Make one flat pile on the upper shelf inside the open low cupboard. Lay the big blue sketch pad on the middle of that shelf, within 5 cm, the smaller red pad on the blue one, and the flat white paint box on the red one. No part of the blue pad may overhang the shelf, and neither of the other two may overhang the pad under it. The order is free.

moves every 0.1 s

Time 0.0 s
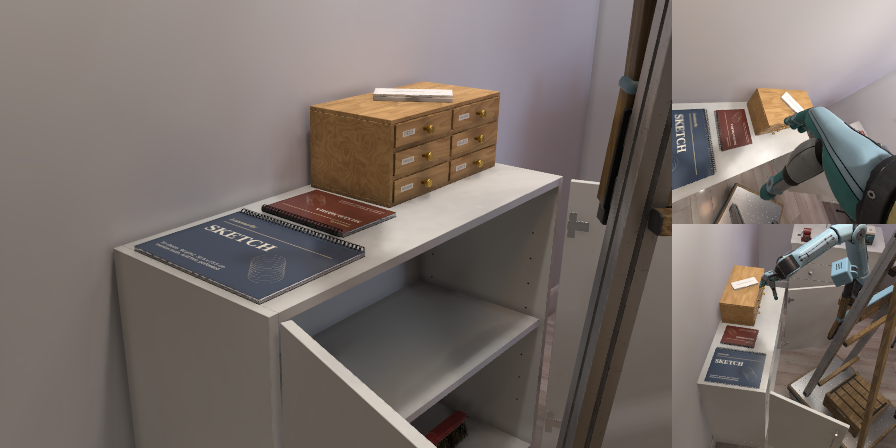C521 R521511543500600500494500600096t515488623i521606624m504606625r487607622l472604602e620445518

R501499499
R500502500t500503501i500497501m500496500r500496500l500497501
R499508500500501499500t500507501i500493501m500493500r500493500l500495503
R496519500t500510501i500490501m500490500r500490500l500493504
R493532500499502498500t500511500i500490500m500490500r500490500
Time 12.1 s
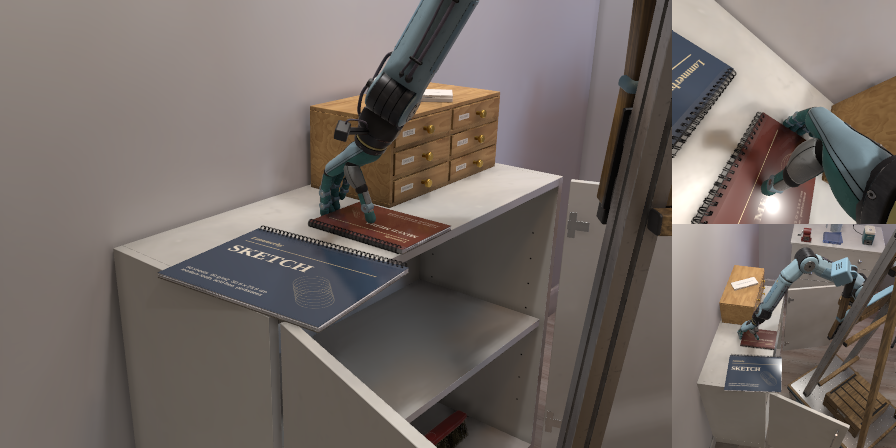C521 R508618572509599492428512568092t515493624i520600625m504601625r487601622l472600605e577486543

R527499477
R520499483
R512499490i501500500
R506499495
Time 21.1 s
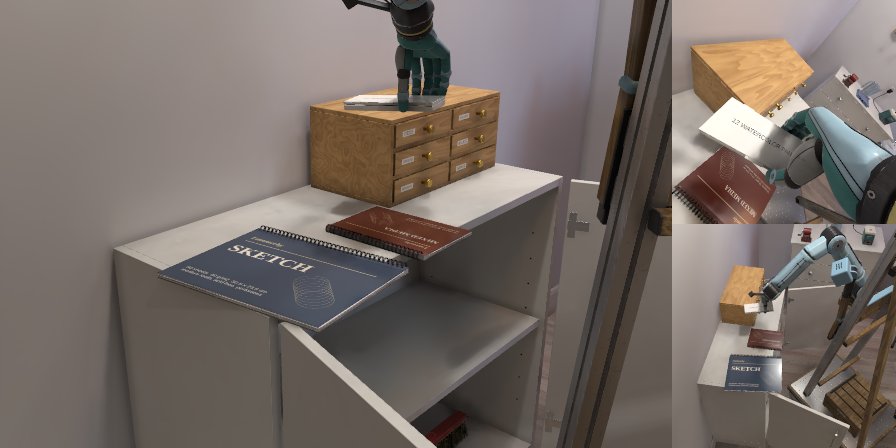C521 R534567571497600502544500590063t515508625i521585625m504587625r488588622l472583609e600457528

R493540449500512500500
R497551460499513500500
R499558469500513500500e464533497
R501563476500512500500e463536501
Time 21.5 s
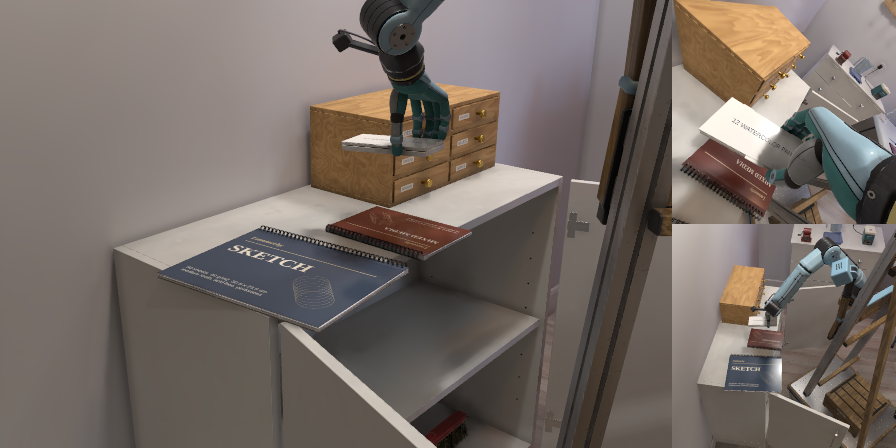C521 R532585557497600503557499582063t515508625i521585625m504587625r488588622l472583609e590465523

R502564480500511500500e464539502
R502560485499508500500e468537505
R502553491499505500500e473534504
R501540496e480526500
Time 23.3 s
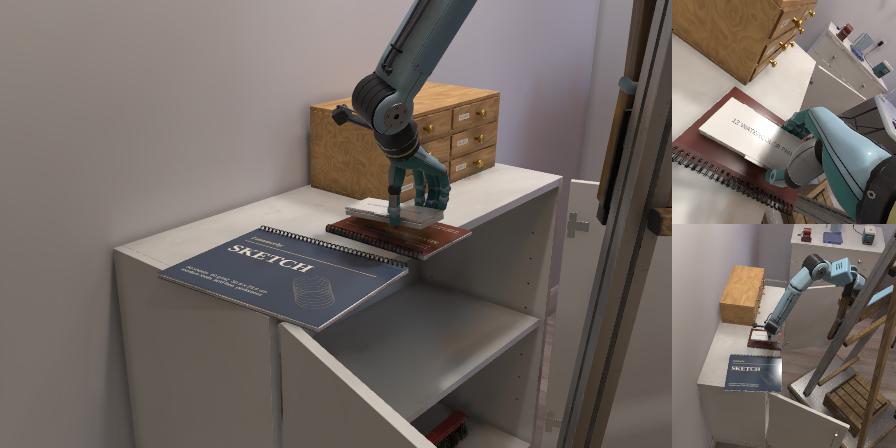C521 R532611553497600502564500577063t515508625i521585625m504587625r488588622l472583609e575483523

R501516500
R501516499
R501513499
hold
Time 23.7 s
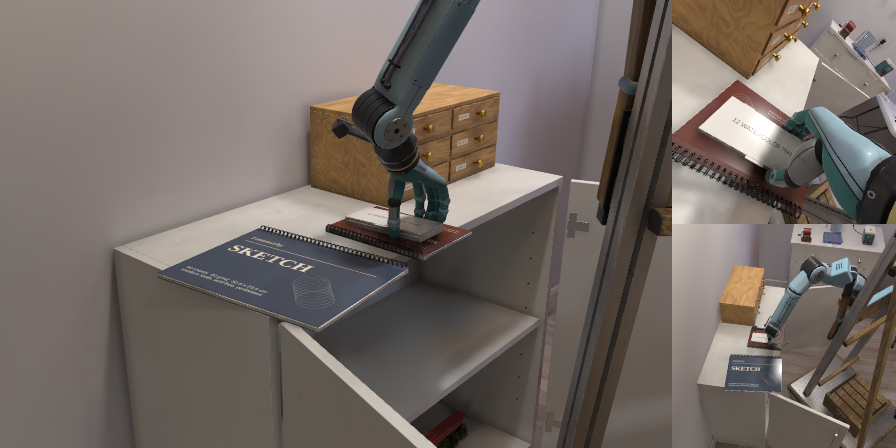C521 R532617553497600502564500576063t515508625i521585625m504587625r488588622l472583609e572487523

R501503500
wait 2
Rt501528496i500484499r499496500
hold
Rt500514499i500492500m500496500r500498500
Rt499500500i499500500m500499500r501500500
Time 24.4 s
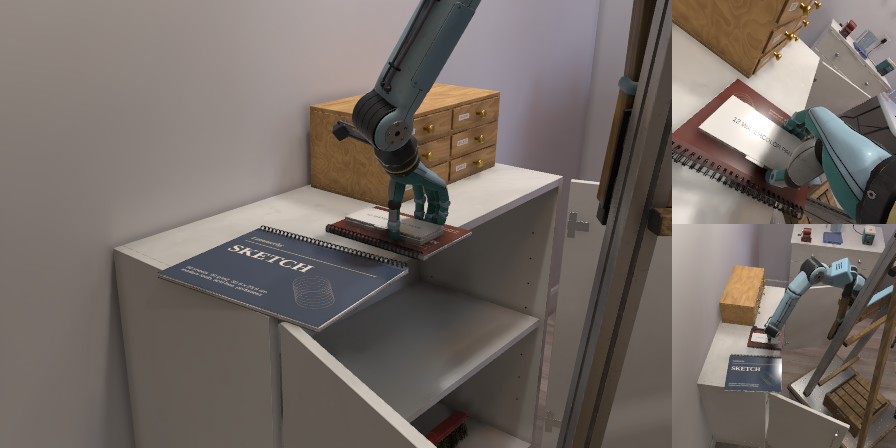C521 R532617553497600502564500577064t515507624i521586625m504588626r487588622l472582609e572487523

Rt500499500i500501500m500501500r501501500l500501500
hold
Rt500501500i500501500m500501500r500501500l500502500
Rt499500500i500501500m500501500r500502500l500502500
Rt500496500i500505500m500505500r500505500l500504500
Rt500491500i500508500m500509500r500508500l500510498
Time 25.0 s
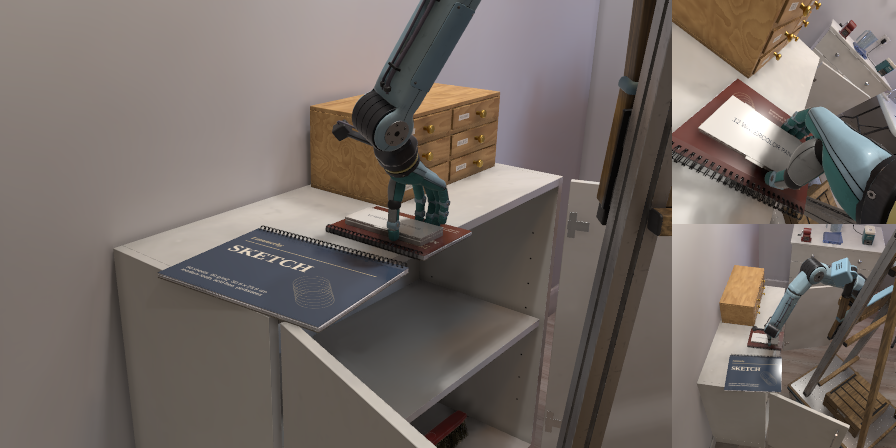C521 R532617553497600502564500577070t514504624i521589625m504591626r488592622l472586609e572487523

Rt500493500r500506500l500510497
Rt500497500m500502500r500502500l500507498
R500497499m500498500r500499500
R500493499
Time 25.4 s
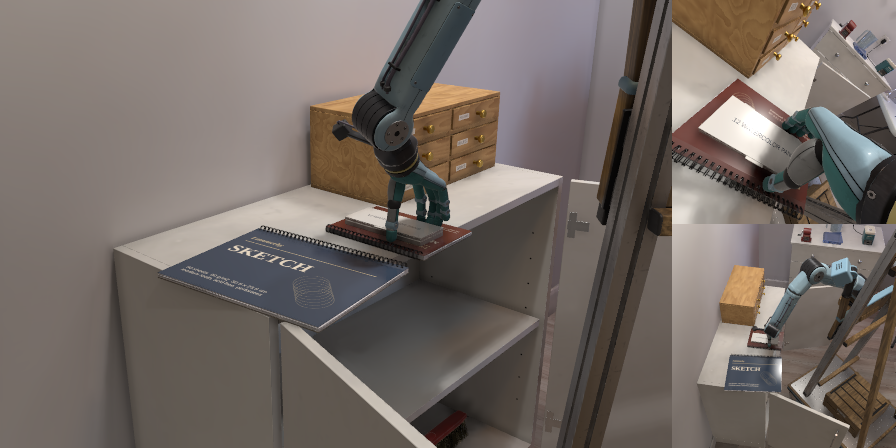C521 R532617553497600502564500577083t515498625i521595625m504596626r488597622l472597606e572487523

R500485499
R501477500
R501474500e511483504
R501477500e510486507
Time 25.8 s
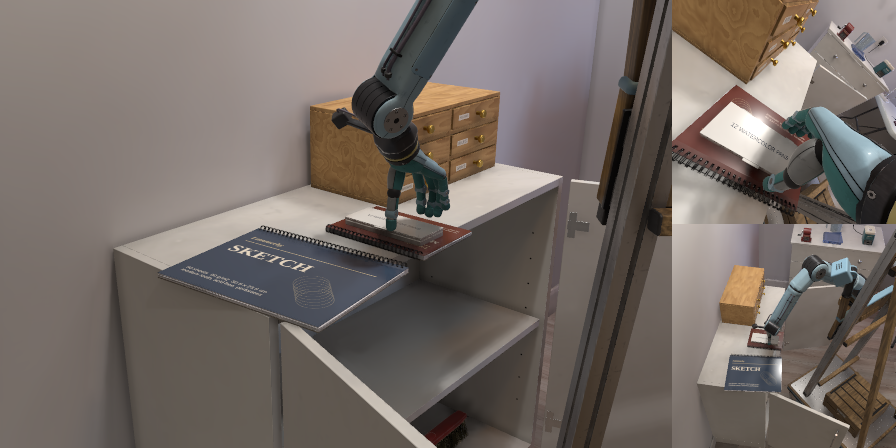C521 R532611553497600502564500577082t515498625i521595625m504595626r488596622l472596606e574483523

R501484499e507491508
hold
hold
R501498500
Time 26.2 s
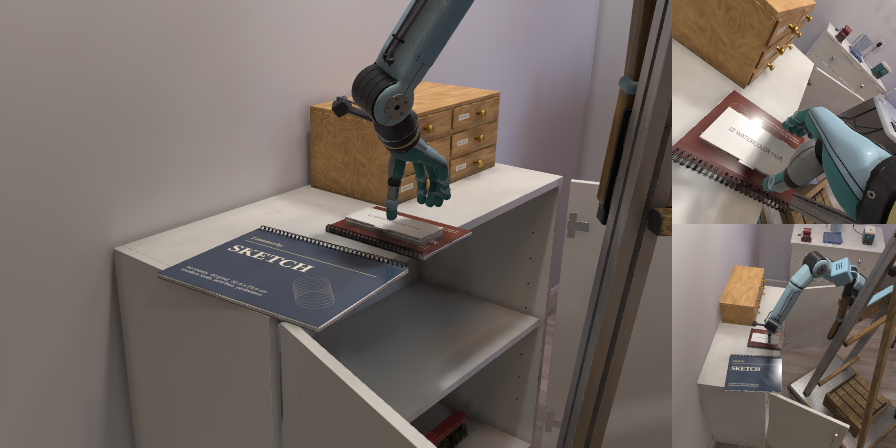C521 R532607553497600502564500577082t515498625i521595625m504595626r488596622l472596606e576481525

hold
hold
R500497498498501500500t500503500i500497500m500497500r500498500l500497501
R499495495496502501500t500506500i500493500m500494500r500494500l500494502
R498491490492504503500t500509500i500490500m500491500r500491500l500492502
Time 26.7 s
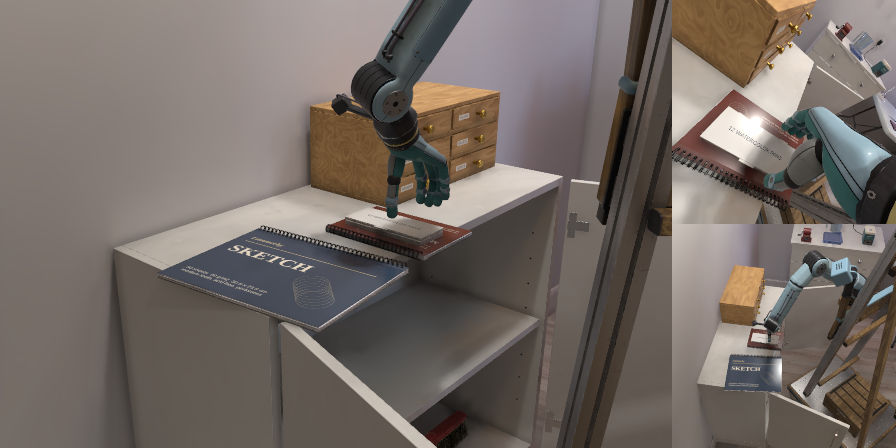C521 R532607552497600500565502576073t515502625i521590625m504591626r488592622l472592608e577480526

R497488485489506504500t500510500i500490500m500490500r500490500l500491502
R495484481485508506500t500511500i500490500m500489500r500490500l500490501
R494483478482509507500t500510500i500490500m500489500r500490500l500490500
R494481476480510508500t500510500i500489500m500489500r500489500l500490500
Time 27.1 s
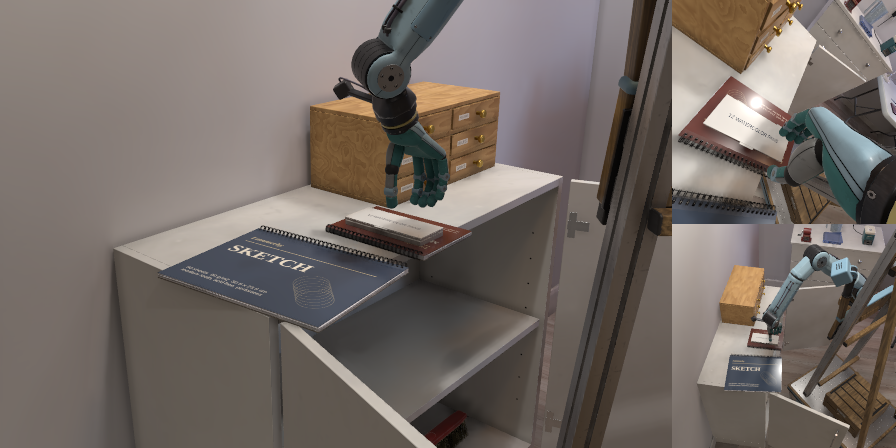C521 R530602545489598484571519568047t515515625i521577626m504577626r488579622l473578609e581476531

R495481475480510509500t500509500i500495500m500495500r500495499l500496500
R495482475480511510500t500503500i500496500m500496500r500495499l500496500
R495483474480511510500t500503500r500497500l500498500
R494485474481512511500t501504499i500496499m500497499
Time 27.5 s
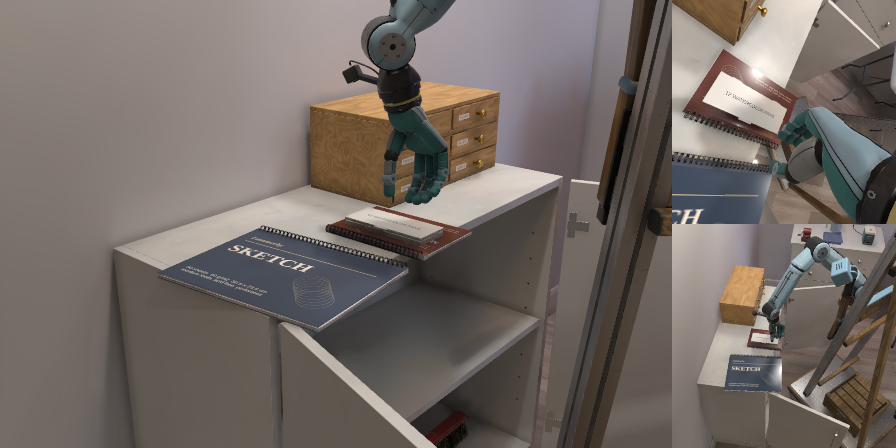C521 R527596536475590465575541551035t515521625i521571625m504571626r488572622l473574609e587471538

R495486474482512511500t500501500i500499500m500499500
R496488474483513512500t500501500
R497488474484513513500
R497491474485514514500
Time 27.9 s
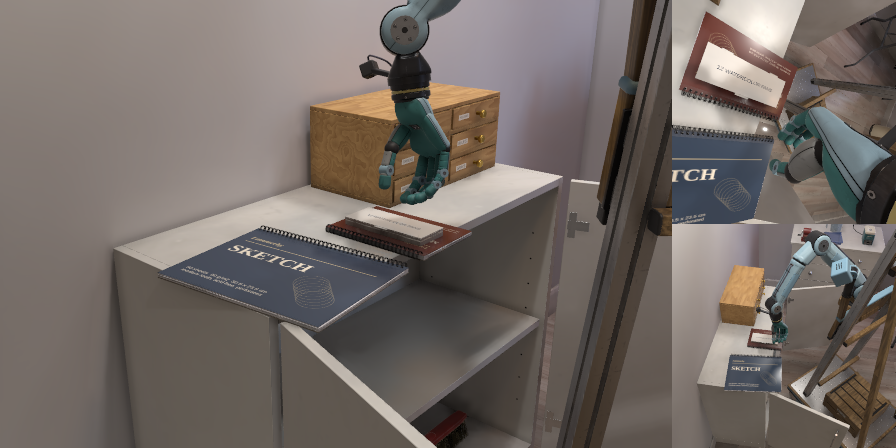C521 R525592527457577454574559531033t515523624i521571625m504571626r488572622l473573609e593467544

R498492474486514514500
R498494474487515515500
R499496474488515515500
R500499475490516516500
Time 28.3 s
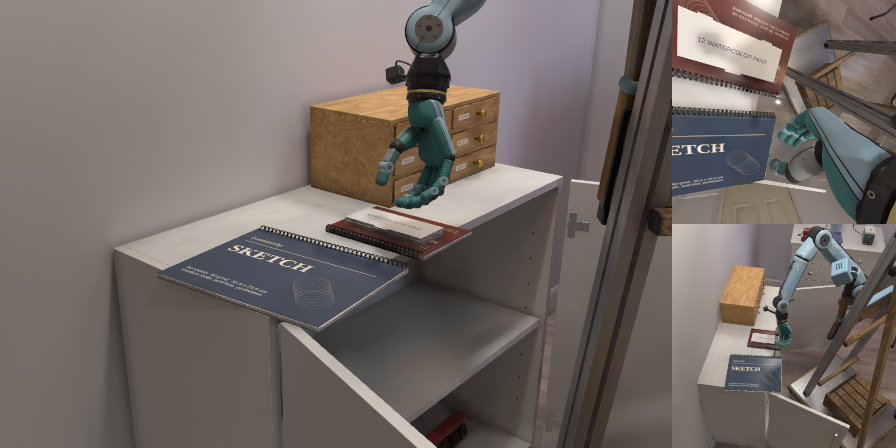C521 R523590518437561453566574509033t515523624i521571625m504571626r488572622l473573609e599465549

R500501475492516516500
R501503476494517516500
R501505476495517516500
R502507478497518516500
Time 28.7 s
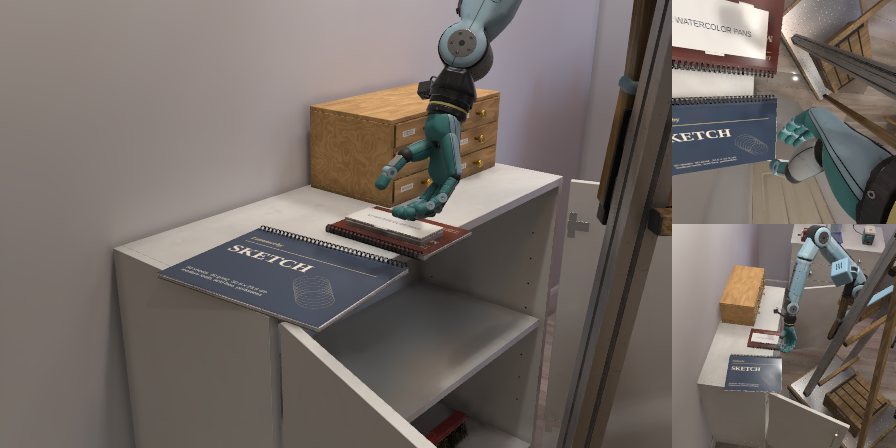C521 R522591511419545463551585491033t515523624i521571625m504571626r488572622l473573609e601465553

R502509479498519516500
R502510480500519516500e481515497
R503512481502519515500e474517489
R503513481503519515500e468520480
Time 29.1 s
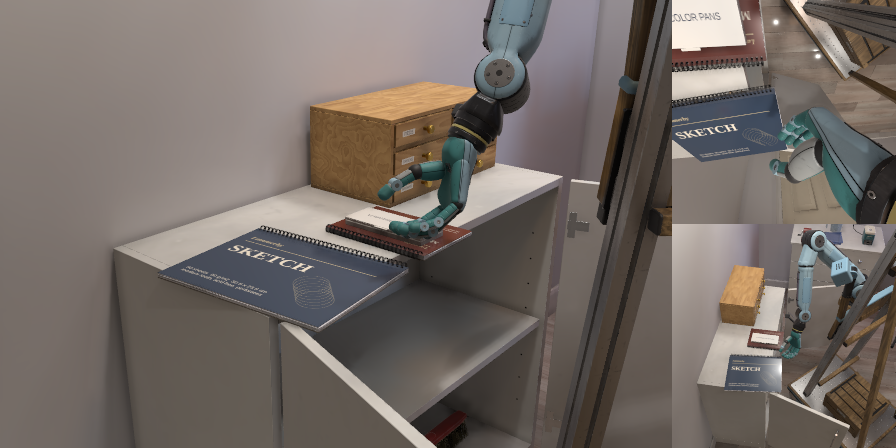C521 R522594505406530482533593483033t515523624i521571625m504571626r488572622l473573609e595470554

R503516483504520514500
R503517485505520514500
R503518486507520513500
R504519487508520513500
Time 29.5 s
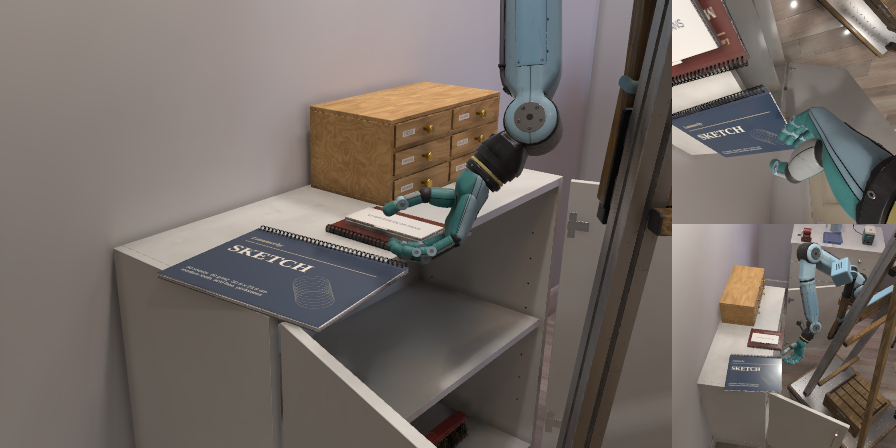C521 R522599501401515506514598483033t515523624i521571625m504571626r488572622l473573609e583479545

R504520487509520512500
R504521489509520512500
R504521490510520511500e466544450
R504522490511520510500e470545448
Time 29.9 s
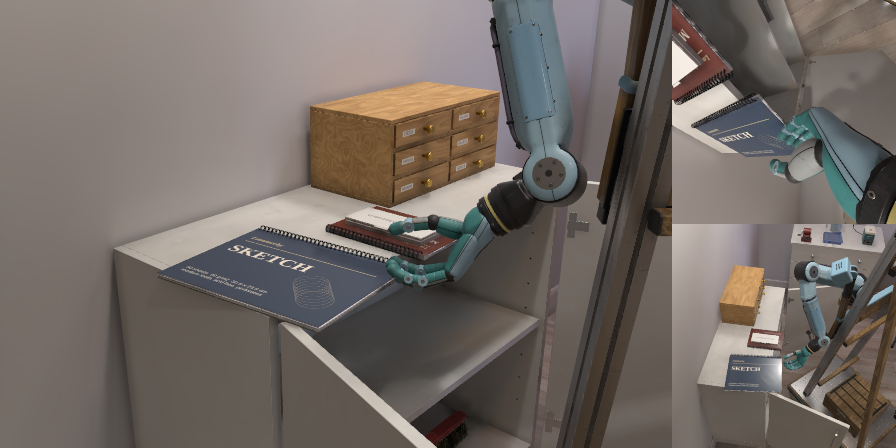C521 R523606498404501529498600492033t515523624i521571625m504571626r488572622l473573609e570493531

R503523491511520510500
R504524492511520509500
R504525493512520509500
R504525493512520508500
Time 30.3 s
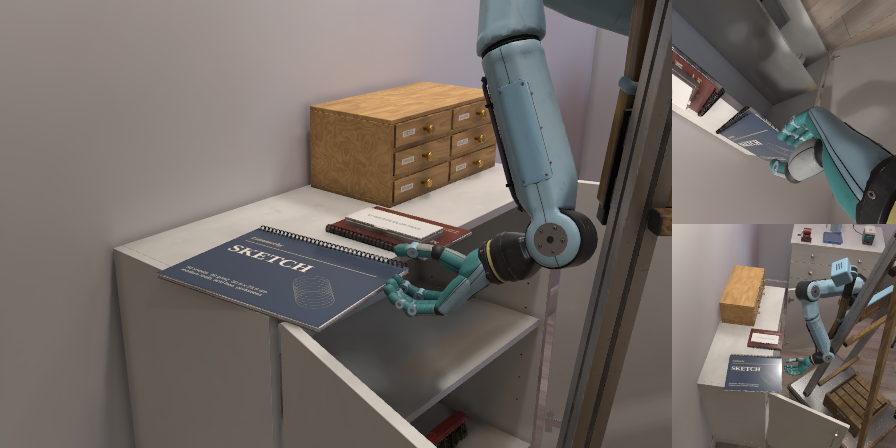C521 R525613497414486549488599507033t515523624i521571625m504571626r488572622l473573609e561509515

R504525494512520508500
R504523495511518507500
R504521496510516506500
R503516497508512505500
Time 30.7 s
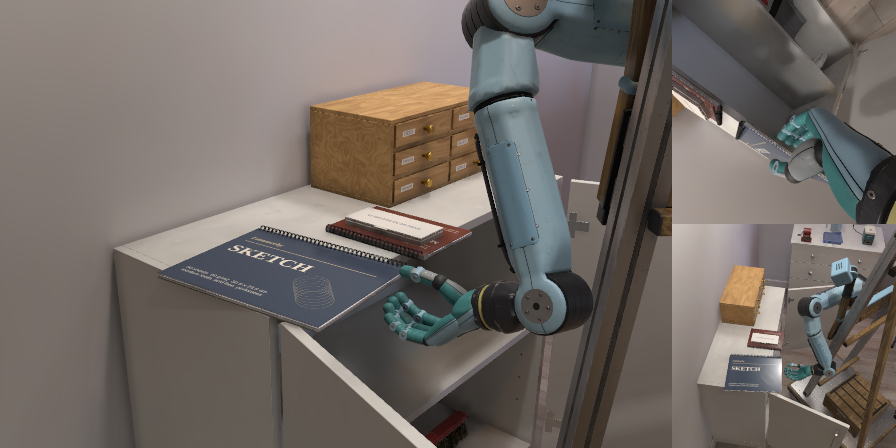C521 R526621496427473562483596522033t515523624i521571625m504571626r488572622l473573609e558525504

R502510498505509503500
R502505499503505502500
hold
hold
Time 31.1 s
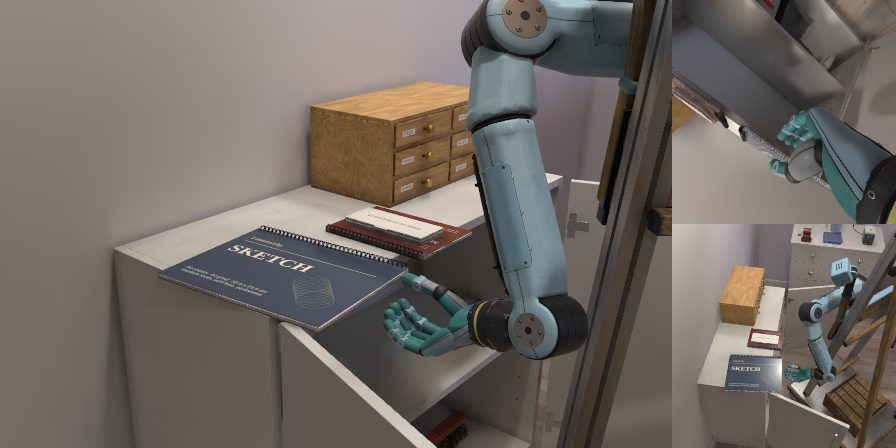C521 R527623496431469565482595527033t515523624i521571625m504571626r488572622l473573609e557531500

hold
R499499500499498500500t500502500i500498500m500497500r500498500l500499500
R498499501499495500500t500503499m500498499r500497500l500497500
R497499504498491501500t501509498i500495499m500497499
R496499506498487502500t500501500i500499500m500499500e501489504
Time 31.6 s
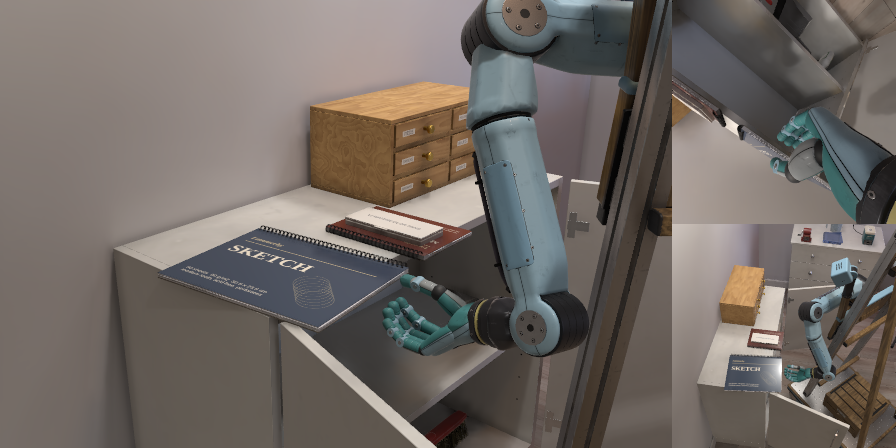C521 R526623496428469563481595525026t515527624i521568625m504568625r488569622l473571609e558530501

R494499508497483502500t500505499i500497499m500498499
R493499509497482502500t499497501i500501500m500500501
R489498511497484502500
R485499513498488501500m500501501e498495525
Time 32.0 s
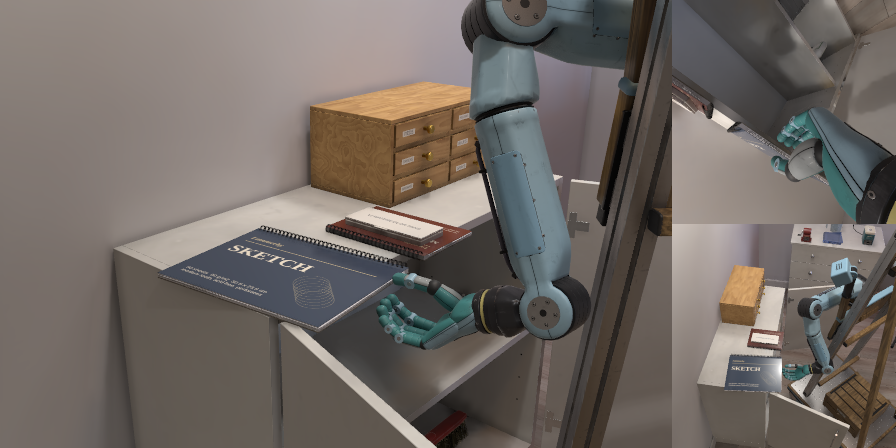C521 R523622498419469549474595517025t515527624i521567625m504568626r488569622l473571609e558526504

R479499516499492501500e498499531
R475499519e498500532
R476499517e499501527
R481498514e500501521
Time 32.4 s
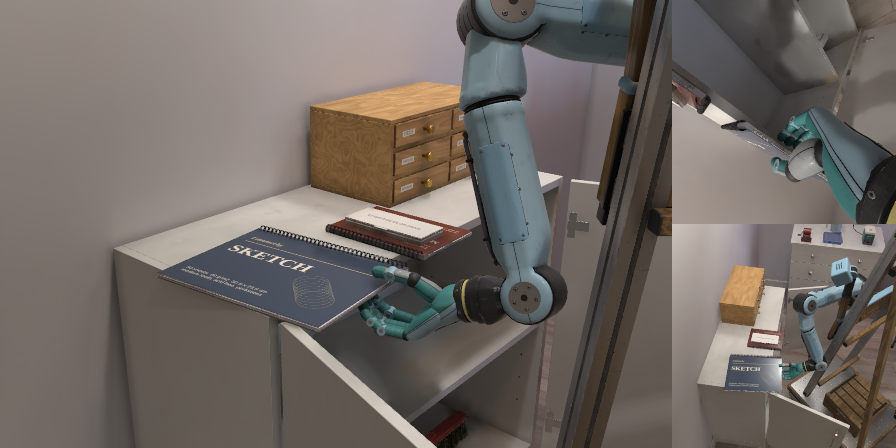C521 R515622504416469544473595515027t515526624i521568625m504568626r488569622l473571609e557526514

R489499508e500502514
R495499504
hold
hold
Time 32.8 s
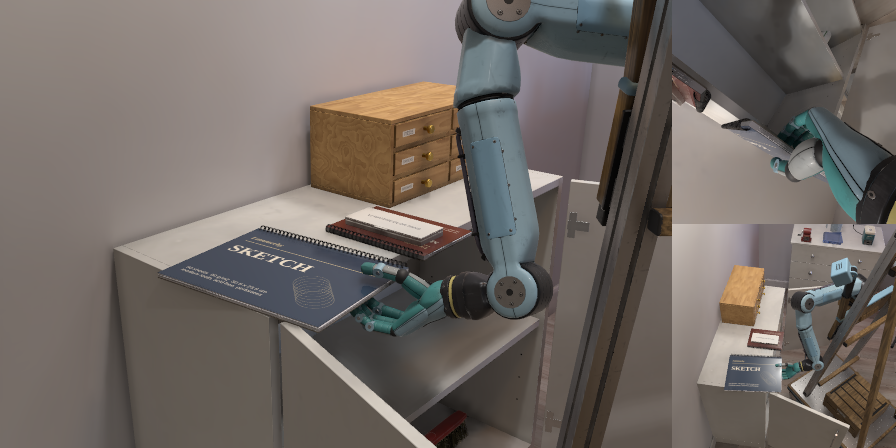C521 R512622506416469544473595515027t515526624i521568625m504568626r488569622l473571609e557526517

hold
Rt500502500m500497499r500498500l500498500
Rt500505500i500497500m500494499r500495500l500495500
Rr500495500
Rt500504500i500496500m500495500r500495500l500495500
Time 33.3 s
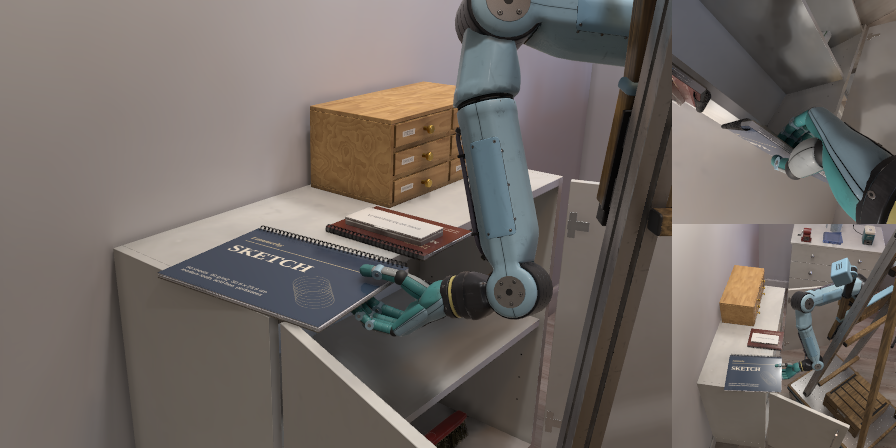C521 R512622506416469544473595515018t515531624i521565625m504562625r488564622l473566609e557526517

Rt500504500i500496500m500496500r500495500l500495500
Rt500504500i500496500m500496500r500495500l500495500
Rt500504500i500496500m500500501r500495500l500495500
Rt500504500i500496500m500501500r500495500l500495500
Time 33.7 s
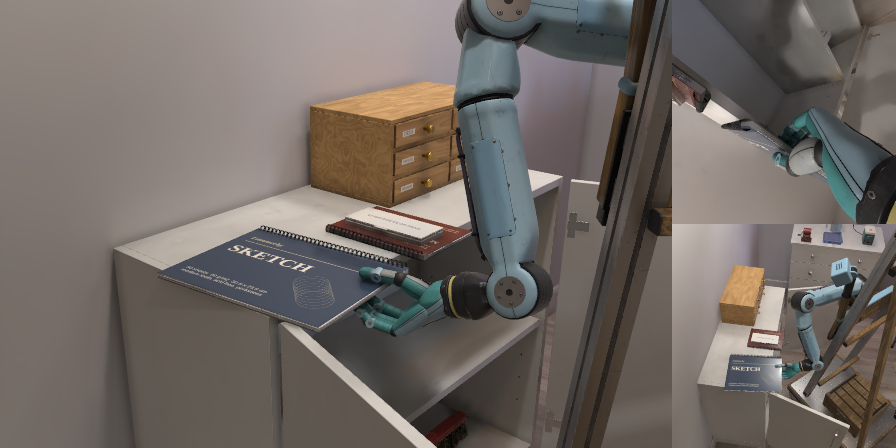C521 R512622506415469544473595515010t515535624i521560625m504560626r488558622l473560609e557526517

Rt500504500i500496500r500499500l500495500
Rt500504500i500501500l500495500
Rt501507498i500497499m500497499r500497499l500499500
Rt502521491i499489495m500493497r500495498
Rt504533483i499481492m500490496r500493497
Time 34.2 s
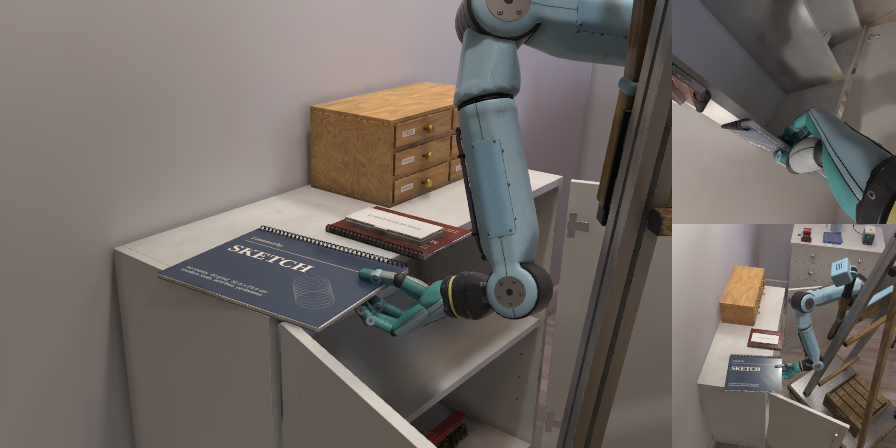C521 R512622506415469544473595515005t515539624i521559625m504559625r487558622l473556609e557526517

Rt505535480i499480491m501490495r501493497
Rt505534481m501490496
R501496499
R502493499500500502500
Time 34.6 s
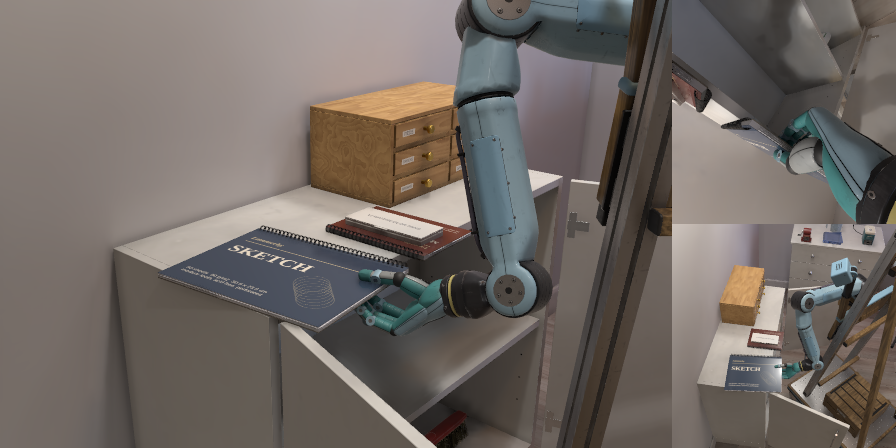C521 R512622506415470544474595515004t516540624i521559625m504559625r488558622l473556609e557526517

R503486498
R503480498501500504500
R502480498
R502483498501500504500
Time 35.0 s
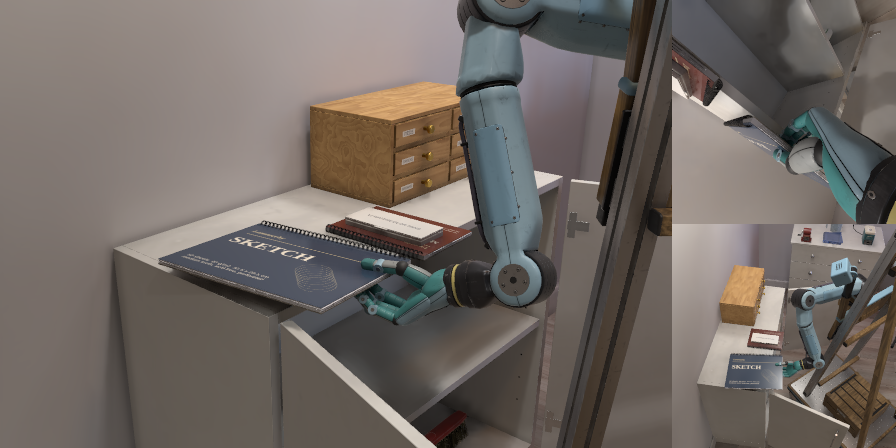C521 R513617505416468543472595515004t516540623i521559625m504559625r488557622l473556609e558522518

hold
R501493499501500503500
hold
R500497500501500503500
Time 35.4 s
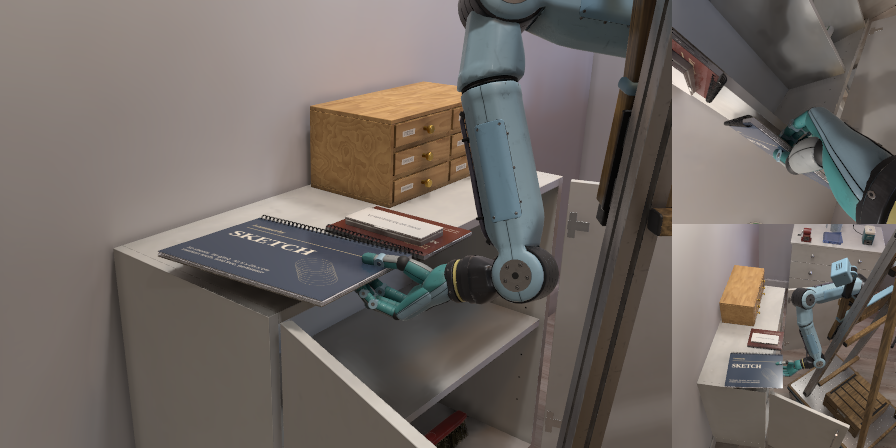C521 R513615505416467543471594515004t516540623i521559625m504559625r488557622l473556609e558521518

Rt503533482r500495498
hold
R501499500501500502500
R500496499
R499492499501498502500
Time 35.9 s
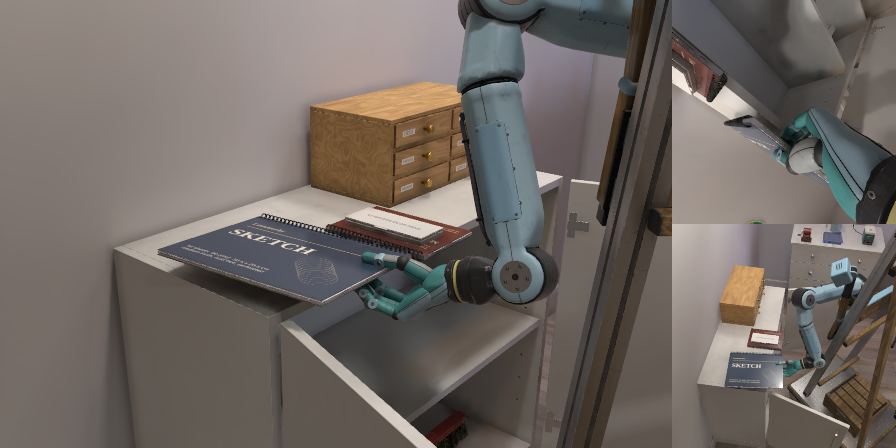C521 R513615505416466543470594516005t516540623i521559625m504559625r487557622l473556609e558521518

R497484499501495502500
R494476501501492501500
R490470503501488501500e508472524
R488467505501484501500e511469537
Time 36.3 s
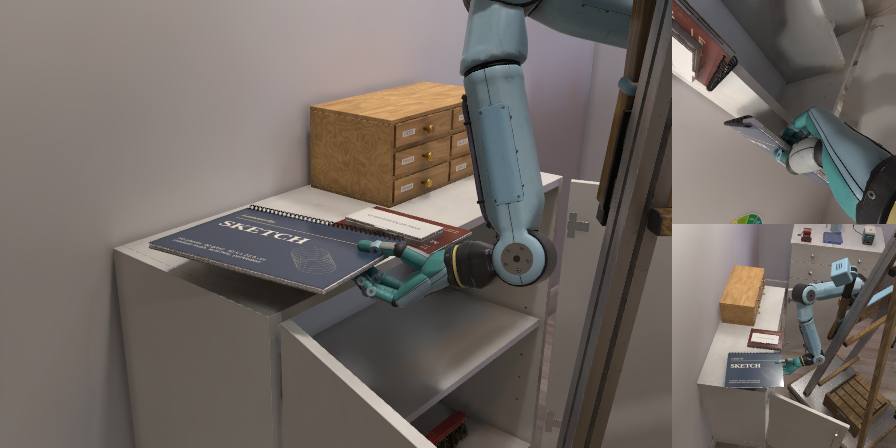C521 R511609505413466536469594513004t516540623i521559625m504559625r487557622l473556609e560515521

R489468508501481501500e513473547
R491472509501480501500e515474546
R495477510501479501500
R498482511501479501500t502533482i499479491r501494498e517477539
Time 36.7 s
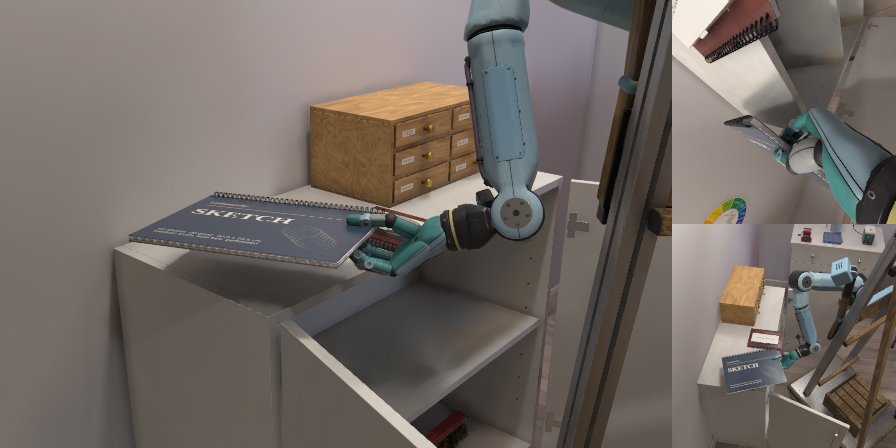C521 R507600507407467517468594507004t516540623i521559625m504559625r487557622l473556609e565505535

R502486513501479501500e518483544
R506488513501479501500e520487547
R511490514501479502500
R516491513501479502500e522489545
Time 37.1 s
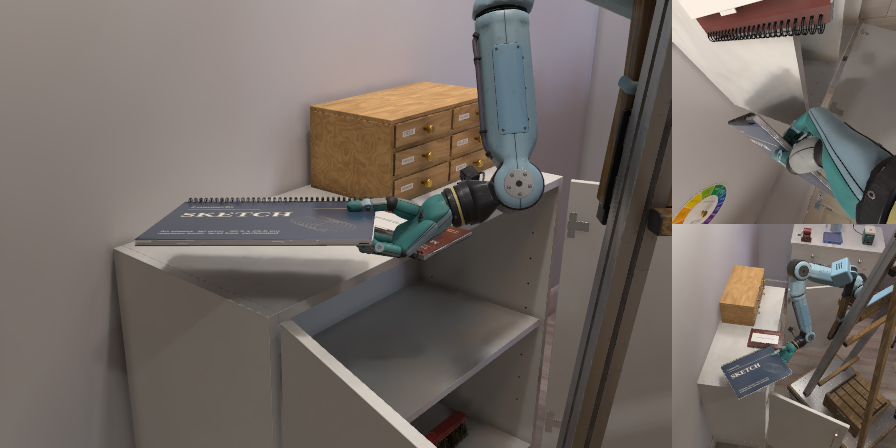C521 R508596511405468494468595500004t515540623i516559625m504559625r488555621l473556609e571500549

R521492513500479502500e525493550
R526492513500479502500e528495551
R532494512500479503500t503532482i503478490m501489495
R538495511500479503500
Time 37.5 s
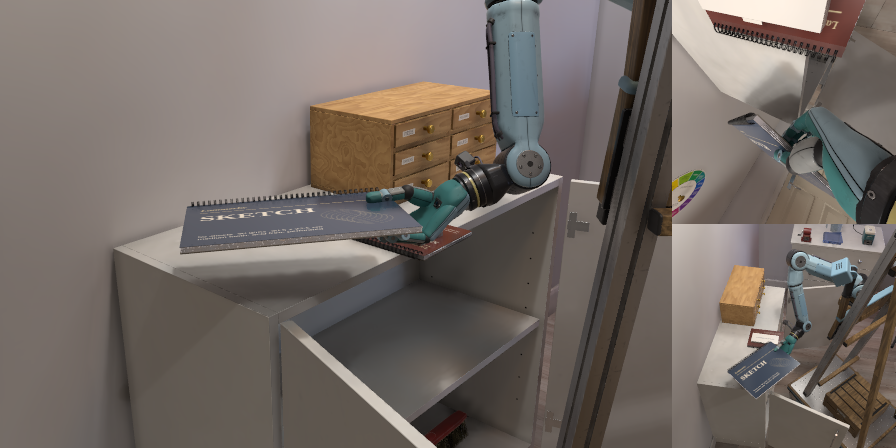C521 R516594514410468471469595493005t515540623i520559625m504559625r488556621l473556609e580497564

R542497510500479503500i500479491
R547499510499479503500t502534482i494484494e526498536
R550502508499479503500e524502533
R553506506499479503500i497481492e522508532
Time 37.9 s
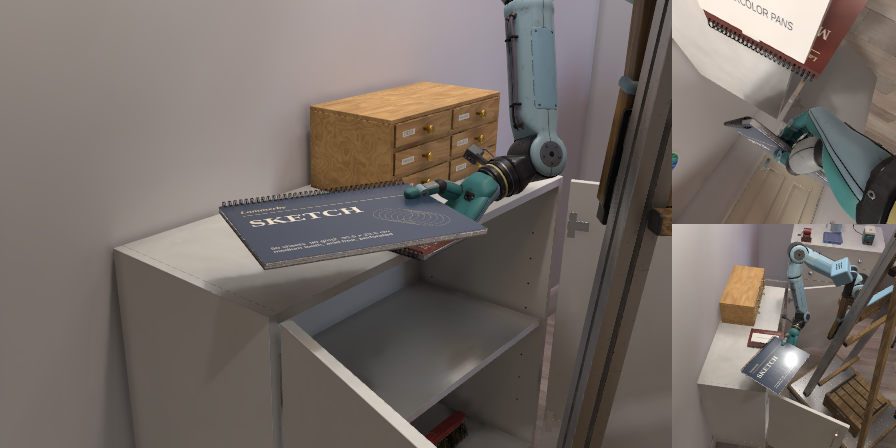C521 R531594517419467451470594486005t515539623i522559625m504559625r488556622l473556609e589496576

R553513502498481504500e515518531
R552521497498483504500
R546530492498486504500
R538539488498489503500i500480491
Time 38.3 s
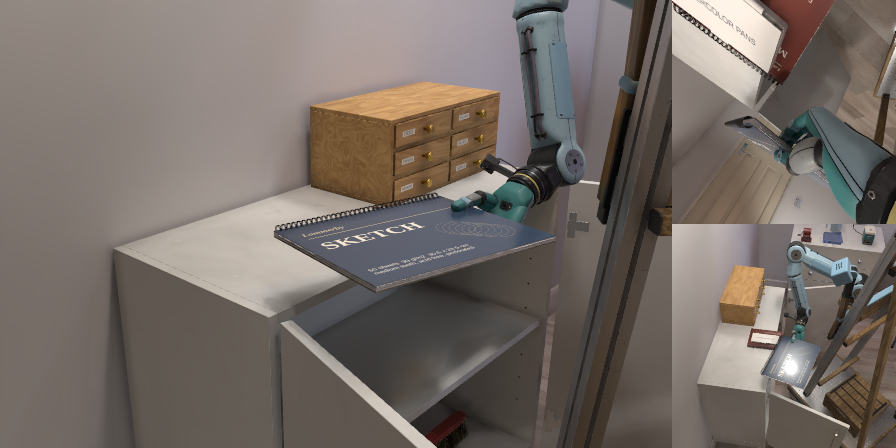C521 R548600516432465436471593479005t515539623i520559625m504559625r488556622l473556609e593503585

R529546484
R521551481498497502500e484569510
R516554480498501502500i494483493
R513555481499503502500
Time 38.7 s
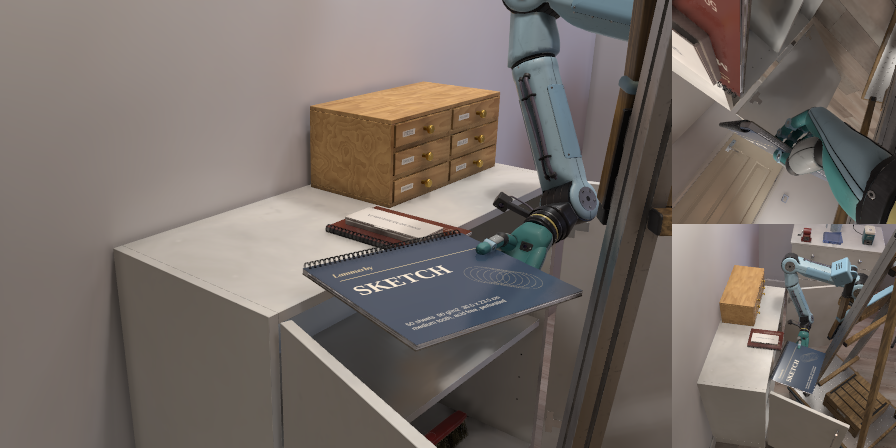C521 R556616511436463433471593477005t515539623i525558625m505559625r488557622l473556609e588524589

R512556484499506502500e492579501
R513556487499509502500t503533482i499480491e497579500
R515554492499512502500
R516549500499515501500
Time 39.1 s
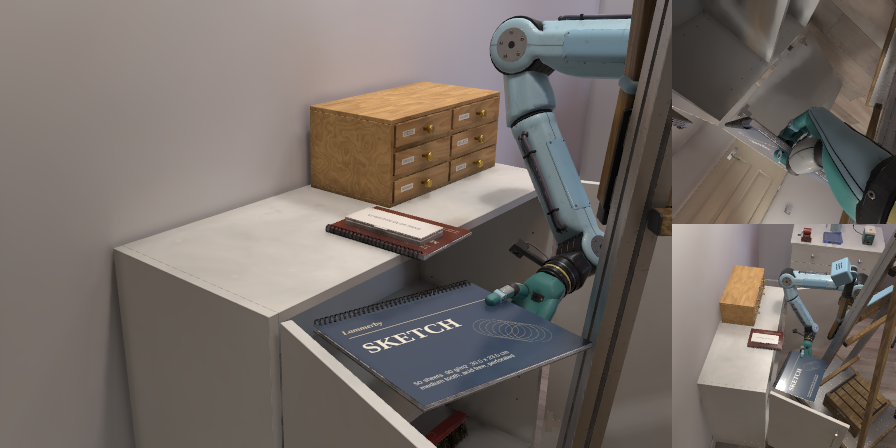C521 R560635507431462439468592480005t515539623i522558625m505559625r488557622l473556609e587550589

R515540510499517501500
R514530518499519501500e525550511
R512521524499520502500
R511513529499521502500
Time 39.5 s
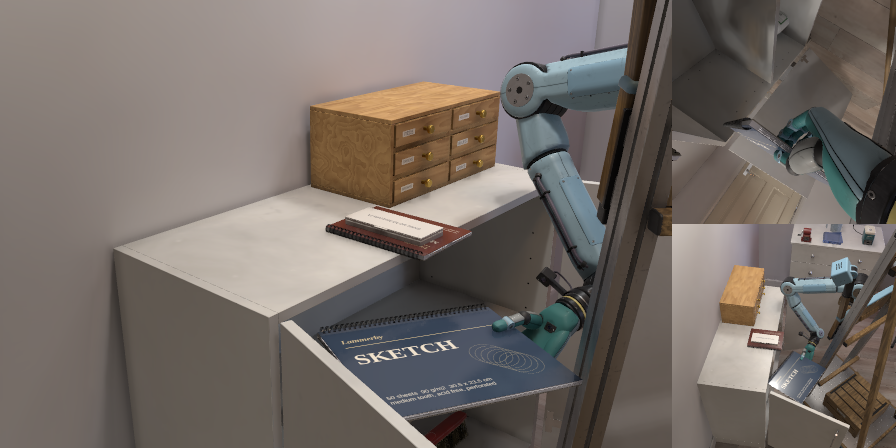C521 R564647512420462454464592487005t515539623i523558625m505559625r488557622l473556609e594568592

R509508532499521502500
R508503534499521502500e530519517
R506500535500521502500e527515515
R505498535500521502500
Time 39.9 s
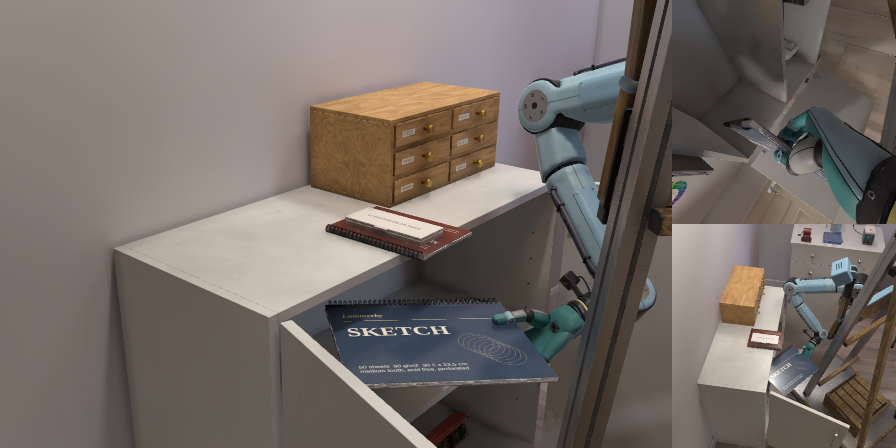C521 R567650524411462474461592496005t515539623i523558625m505559625r488557622l473556609e604576597

R504497536500521502500
R504496535499521501500
R503496535499521501500e527508513
R502496534499520501500t504534482e524506511
